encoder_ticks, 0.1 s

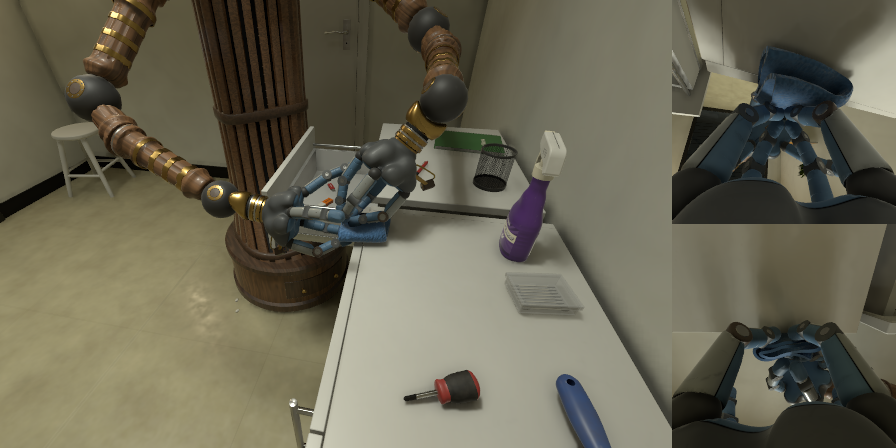R joints 76 47 -114 88 -12 18 8, 745 -183 810, 71 69 -15, -42 58 70, 140, tips 0 -20 179, 22 -1 180, 0 140 161, -139 0 161. L joints 9 62 -79 57 97 -68 -117, 735 -172 837, -20 -58 -79, 85 29 -43, 9, tips 0 15 178, 13 0 178, 0 -14 178, -15 0 178. Torso joints 353. Camera 1188 -504 1223, -67 45 -59, 56 83 -1
2912,2583,755,3049,1909,2252,2142,140,0,-20,179,22,-1,180,0,140,161,-139,0,161,2153,2757,1150,2694,3152,1271,715,9,0,15,178,13,0,178,0,-14,178,-15,0,178,353

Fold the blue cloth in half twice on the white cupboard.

2912,2580,755,3046,1908,2254,2140,140,0,-20,179,20,0,178,0,140,160,-140,0,160,2151,2756,1151,2690,3152,1271,712,9,0,15,178,14,0,179,0,-13,178,-14,0,178,353
